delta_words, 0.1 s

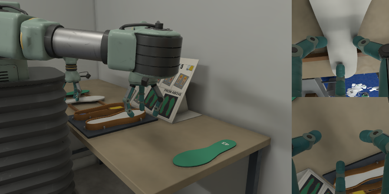R -11 246 750, 0 100 -1, -91 0 42, 70, tips 0 -43 146, 37 22 146, -37 21 147. L -404 336 1270, -3 100 -2, 85 1 -53, 56, tips 0 32 148, 27 -17 148, -38 -22 146. Base. Camera 1176, 0 26 97, 100 1 0

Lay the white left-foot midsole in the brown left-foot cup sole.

R right 0 close 1t500500500i500500500m500500500 L right 3 up 21 near 1 tipaway 0 close 15t500496499i497504499m500500500 B500500500
